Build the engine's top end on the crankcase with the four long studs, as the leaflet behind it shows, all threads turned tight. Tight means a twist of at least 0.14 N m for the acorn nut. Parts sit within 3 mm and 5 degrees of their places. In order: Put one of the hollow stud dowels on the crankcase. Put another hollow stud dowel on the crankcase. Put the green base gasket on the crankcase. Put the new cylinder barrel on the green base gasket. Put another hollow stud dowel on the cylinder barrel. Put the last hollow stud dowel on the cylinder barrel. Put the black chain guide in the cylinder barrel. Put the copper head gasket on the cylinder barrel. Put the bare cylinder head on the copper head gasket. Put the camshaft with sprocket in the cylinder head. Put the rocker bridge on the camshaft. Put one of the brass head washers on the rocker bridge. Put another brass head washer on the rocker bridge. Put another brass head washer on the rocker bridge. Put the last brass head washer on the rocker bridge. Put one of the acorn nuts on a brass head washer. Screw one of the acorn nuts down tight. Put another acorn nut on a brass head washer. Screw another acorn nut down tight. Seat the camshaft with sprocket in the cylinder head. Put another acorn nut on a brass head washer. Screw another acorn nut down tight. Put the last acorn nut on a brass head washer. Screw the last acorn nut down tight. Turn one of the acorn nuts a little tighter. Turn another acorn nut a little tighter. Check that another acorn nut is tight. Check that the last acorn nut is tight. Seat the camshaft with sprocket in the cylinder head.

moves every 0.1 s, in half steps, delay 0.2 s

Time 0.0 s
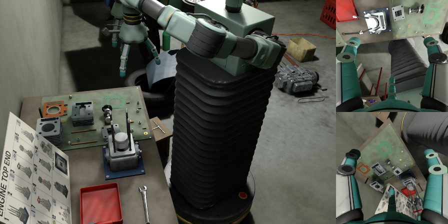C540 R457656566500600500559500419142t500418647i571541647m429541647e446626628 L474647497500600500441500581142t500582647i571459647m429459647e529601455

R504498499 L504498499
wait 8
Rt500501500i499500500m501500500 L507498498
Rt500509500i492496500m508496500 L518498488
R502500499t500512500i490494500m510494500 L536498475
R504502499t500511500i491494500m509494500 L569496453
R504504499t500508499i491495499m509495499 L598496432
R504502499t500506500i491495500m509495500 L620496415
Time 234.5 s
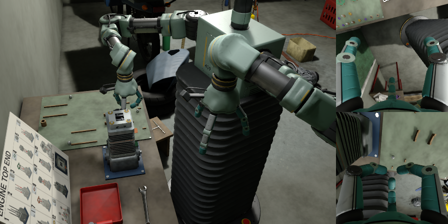C540 R464712509500600500503500600025t500479632i518510632m482510633e444652576 L536647410500600500448500586142t500582647i571459647m429459647e595610380

R507572507498478500500
R504546503498490500500
R502522500
hold
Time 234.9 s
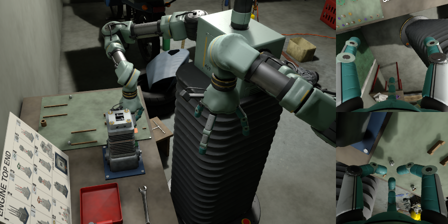C540 R467732511500600500471500596025t500479632i518510632m482510633e446661577 L536647410500600500449500586142t500582647i571459647m429459647e595610380

hold
R502498502
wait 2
R500510500500502502500
R500522500500504502500
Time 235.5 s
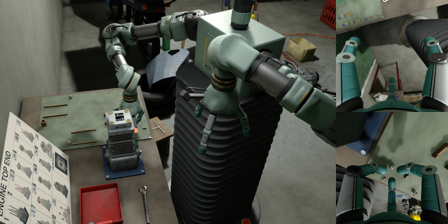C540 R467735511500600500469500595025t500479632i518510632m482510633e446663577 L536647410500600500449500586142t500582647i571459647m429459647e595610380

R500532500
R502534500500502500500
R502528502
R502518502
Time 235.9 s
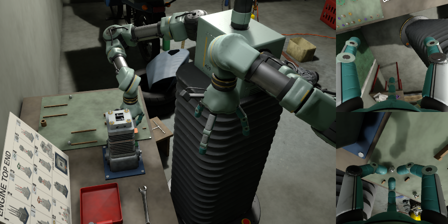C540 R467739511500600500471500596025t500479632i518510632m482510633e447665577 L536647410500600500449500586142t500582647i571459647m429459647e595610380

R502508502
hold
hold
Rt500505500i497498500m504498500
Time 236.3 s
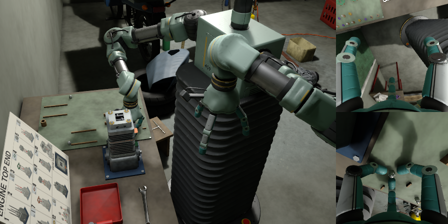C540 R467743511500600500471500596025t500479632i518510632m482510633e448667577 L536647410500600500449500586142t500582647i571459647m429459647e595610380

Rt500506500i496498500
Ri496498500m504498500
Rt500504500i496498500m504498500
Rt500503500i496498500m504498500
Rt500503500i496498500m504498500
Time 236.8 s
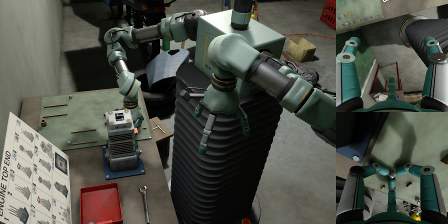C540 R467743511500600500471500596017t500485632i514508632m486508632e448667577 L536647410500600500449500586142t500582647i571459647m429459647e595610380

Rt500504500i496498500m504498500
Rt500501499i498499498m502499498
Rt500503497i494497495m506497495
Rt500506495i490494492m510494492
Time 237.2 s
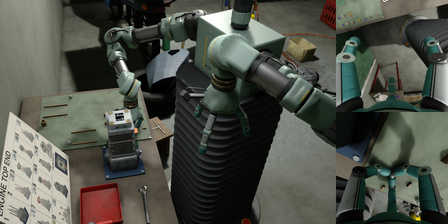C540 R467743511500600500471500596010t500488633i511507633m489507633e448667577 L536647410500600500449500586142t500582647i571459647m429459647e595610380

hold
hold
R502482502
R500462500
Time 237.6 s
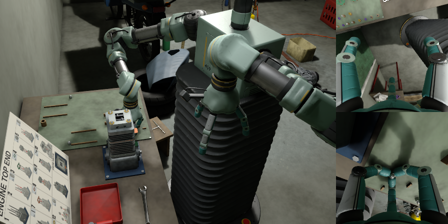C540 R467743511500600500471500596008t500488631i511506631m489506631e448668577 L536647410500600500449500586142t500582647i571459647m429459647e595610380

R498426500500496500500
R494396499500492500500
R486370497500484500500
R479358494500478500500
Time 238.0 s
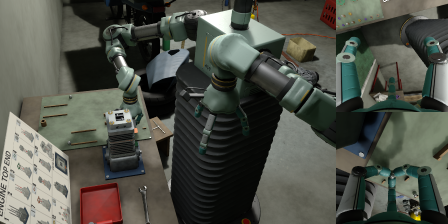C540 R467735511500600500470500595008t500488631i511506631m489506631e447664577 L536647410500600500449500586142t500582647i571459647m429459647e595610380

R469354490502472500500
R460356484502470500500
R450360476500468498500
R443366467500466498500
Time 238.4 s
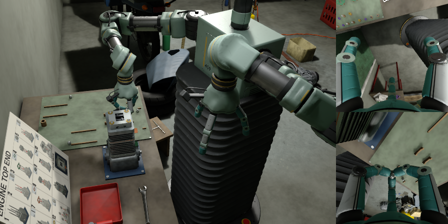C540 R462710510499600500457500590008t500488631i511506631m489506631e444648577 L536647410500600500449500586142t500582647i571459647m429459647e595610380

R435374455500464498500
R434384443500464500500
R436400421500464500500
R446418400500464500500
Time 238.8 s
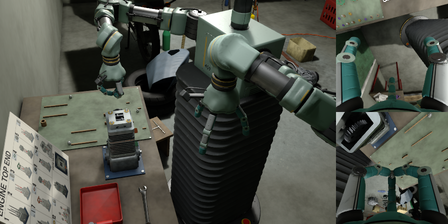C540 R451686503500600500438500579008t500488631i511506631m489506631e443630574 L536647410500600500449500586142t500582647i571459647m429459647e595610380

R474448379500466502500
R505476369500468502500
R538506373500472502500
R559524385498474500500
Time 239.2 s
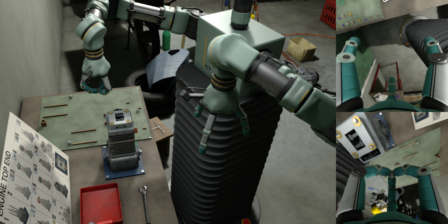C540 R443673484500600500423500563008t500488631i511506631m489506631e444618557 L535647410500600500449500586142t500582647i571459647m429459647e595610380

R565536413498480500500
R559538438498488500500e512538427
R539534465498494502500e506536456
R523528484e503528476
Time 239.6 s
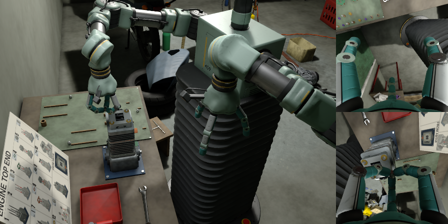C540 R452678463501600501414500551008t500488631i511506631m489506631e447619535 L536647410500600500448500586142t500582647i571459647m429459647e595610380

R509518498
hold
hold
hold
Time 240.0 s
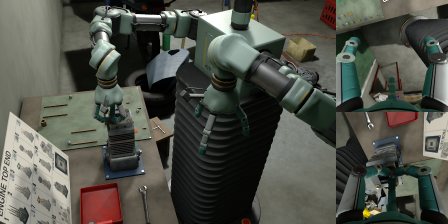C540 R456683460500600500413500550008t500488631i511506631m489506631e448624530 L536647410500600500449500586142t500582647i571459647m429459647e595610380

R502498502
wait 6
R501500504
R499502504
R499504504
R499506504
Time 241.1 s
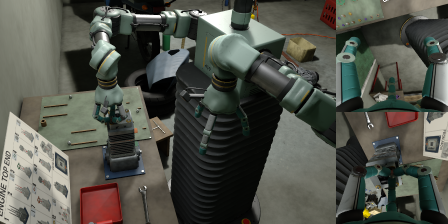C540 R456683460500600500413500550008t500488631i511506631m489506631e448624530 L536647410500600500449500586142t500582647i571459647m429459647e595610380

R501508504
R501508504
R501506504
hold
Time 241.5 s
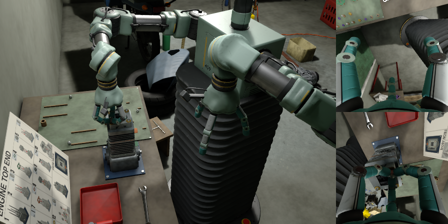C540 R456684460500600500413500550008t500488632i511506631m490506631e448625530 L536647410500600500449500586142t500582647i571459647m429459647e595610380

hold
hold
R501502504500520500500t500506496i492495495m508495495
R501502504500544500500
R501502504500580500500
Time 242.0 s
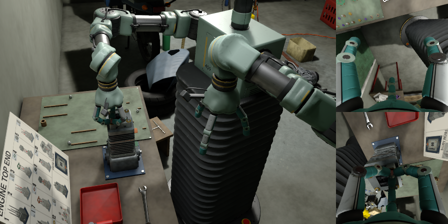C540 R456685460500600500413500550008t500488632i511506631m490506631e447626530 L536647410500600500449500586142t500582647i571459647m429459647e595610380

R501500504500608500500
R501502504500628500500
R502502502500634500500e499532494
R500502502500636500500
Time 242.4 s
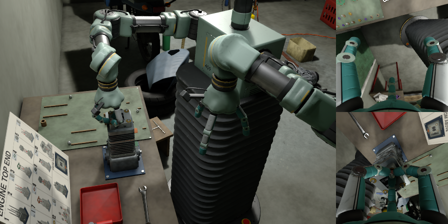C540 R456685460500600500441500581008t500488631i511505631m490506631e447627530 L536647410500600500449500586142t500582647i571459647m429459647e595610380

R499502504500636500500
R499500504500636500500e500538492
R499502504500636500500
R499502504500636500500
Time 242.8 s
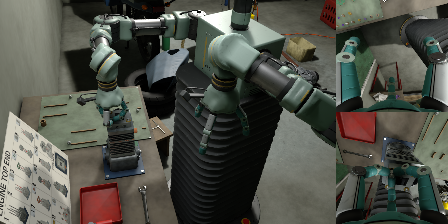C540 R456685460500600500521500598008t500488631i511506631m490506631e447632529 L536647410500600500449500586142t500582647i571459647m429459647e595610380

R499502504500634500500
R499502504500634500500
R499502504500634500500
R499502504500634500500e507540487
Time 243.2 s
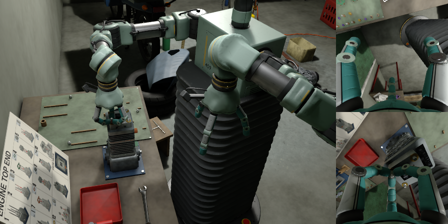C540 R456685460500600500587500549008t500488631i510506631m489506631e447638529 L536647410500600500448500586142t500582647i571459647m429459647e595610380

R501502504500632500500e503528493
R501500504500630500500
R501500504500628500500e500504498
R499500504500628498500e500498500
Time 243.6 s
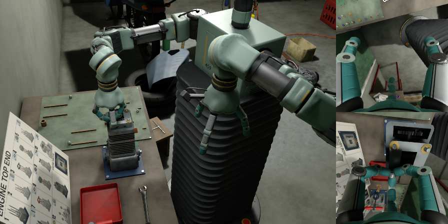C540 R456685460500600500595500469008t500488631i511506631m490506631e448644527 L536646410500600500448500586142t500582647i571459647m429459647e595610380

R499500504500628500500
R501500504500630500500
R501500504500632500500
R501500504500620500500e505518495
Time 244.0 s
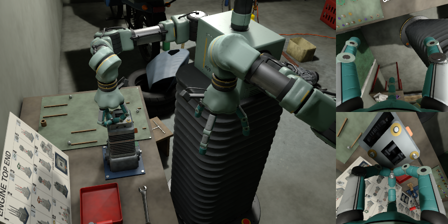C540 R456685460500600500544500410008t500488631i511505631m490506631e448644527 L536646410500600500449500586142t500582647i571459647m429459647e595611380

R501500504500600500500
R501500504500566500500
R501500504500534500500
hold
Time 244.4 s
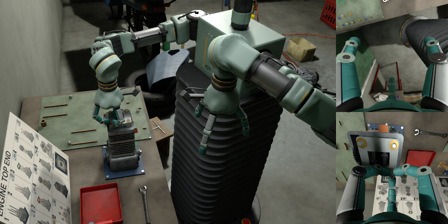C540 R456685460500600500470500405008t500488631i511505631m490506631e448648526 L536646410500600500448500586142t500582647i571459647m429459647e595610380

hold
hold
R501498504500496500500t500504498i495497497m504496497
R499494504500490500500t500501499i499499499m501499499
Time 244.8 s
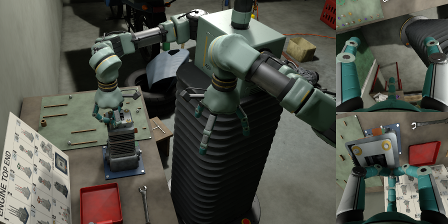C540 R456685460500600500456500410008t500488631i511505631m490506631e448649526 L536647410500600500448500586142t500582647i571459647m429459647e595610380

R499492504500478500500t500499500i501500500m499500500e495476505
R499492504500460500500t500497500i502501500m498501500e495470507
R501490504500424500500t500497500i503501500m497502500e495462507
R501488504500390498500t500497500
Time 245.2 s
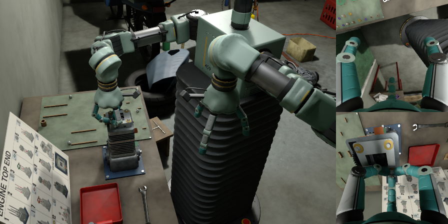C540 R456685460500600500464500407011t500487632i512506632m489506632e448647526 L536647410500600500449500586142t500582647i571459647m429459647e595610380

R501492504500368498500i501501499
R501496504498362498500
R502496502498360500500i500501500m499501500
R502498502498360500500i501501501
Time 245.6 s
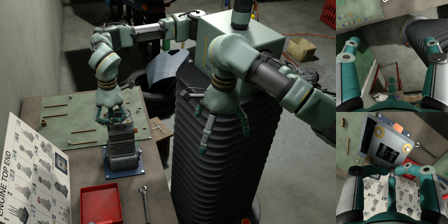C540 R456684460500600501530501405017t500483632i514507632m486508632e447640528 L536647410500600500449500586142t500582647i571459647m429459647e595610380

R502496502500360500500t500499501m499501501
R502496502500360500500
R502496502500360500500m499500501e502478498
R501498504500360500500
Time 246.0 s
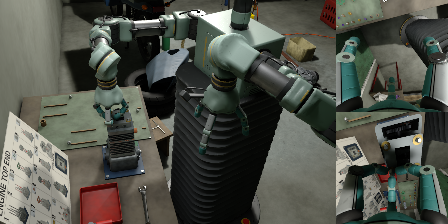C540 R456684460500600500593500463018t500483632i515508632m485509632e447633529 L536647410500600500449500586142t500582647i571459647m429459647e595610380

R501498504498360500500
R499498504498360500500
R502498502500360500500
R502496502500360500500
